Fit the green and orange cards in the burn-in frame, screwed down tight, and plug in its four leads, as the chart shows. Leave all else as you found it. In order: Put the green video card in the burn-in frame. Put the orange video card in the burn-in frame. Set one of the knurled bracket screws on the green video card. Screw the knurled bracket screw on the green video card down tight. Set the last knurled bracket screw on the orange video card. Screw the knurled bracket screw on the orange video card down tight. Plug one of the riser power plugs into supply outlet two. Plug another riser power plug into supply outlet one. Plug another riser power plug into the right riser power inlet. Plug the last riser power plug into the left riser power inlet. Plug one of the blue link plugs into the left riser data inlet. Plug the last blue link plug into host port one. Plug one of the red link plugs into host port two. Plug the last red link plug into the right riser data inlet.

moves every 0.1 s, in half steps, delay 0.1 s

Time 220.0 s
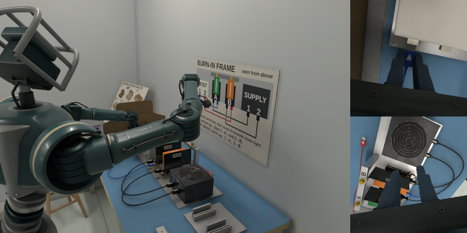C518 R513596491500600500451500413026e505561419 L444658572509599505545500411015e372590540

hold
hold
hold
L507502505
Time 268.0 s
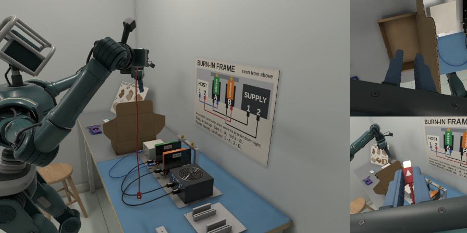C518 R469517450518514597598500482014e411566391 L449578610512599500501499400019e374552611

hold
hold
hold
hold
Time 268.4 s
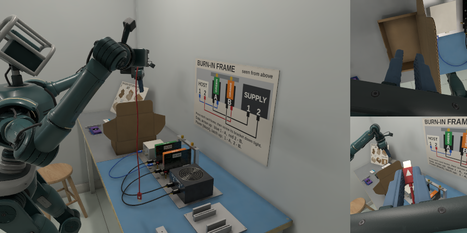C518 R469517450518514597598500482014e411566391 L449578610512599500501499400019e374552611

hold
hold
hold
hold
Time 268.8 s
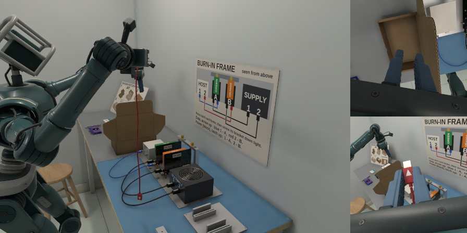C518 R469517450518514597598500482014e411566391 L449578610512599500501499400019e374552611

hold
hold
hold
hold
